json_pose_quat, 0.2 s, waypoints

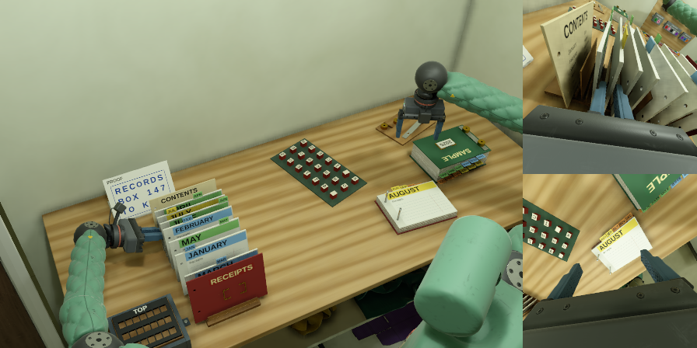R 550 -571 258, 0 0 -100, -75 -66 0, 102. L 882 159 102, -35 -88 -33, -93 29 21, 15. Base. Camera -101 680 1388, 52 -49 -70, -68 -73 -1
{"right": {"position": [0.550, -0.571, 0.258], "rotation": [0.002, -0.912, 0.410, 0.000], "gripper": 0.102}, "left": {"position": [0.882, 0.159, 0.102], "rotation": [0.510, 0.532, -0.620, 0.270], "gripper": 0.015}, "base": [0.000, 0.000, 0.000]}

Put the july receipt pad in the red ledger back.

{"left": {"position": [0.882, 0.158, 0.101]}}
